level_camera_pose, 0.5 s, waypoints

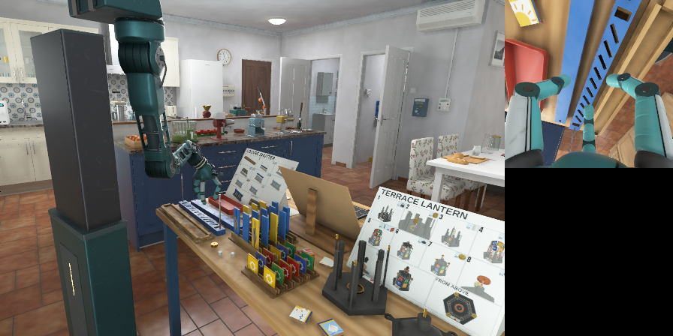R -199 477 1289, 5 100 2, -91 5 -42, 64, tips 0 -41 152, 35 20 153, -35 20 153. Base. Camera 589, 0 25 97, 100 -2 0
R450619572505600502409505458064t500500500i500500500m500500500 B500500500

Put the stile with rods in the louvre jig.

R439629576500600500419500441064t500500499
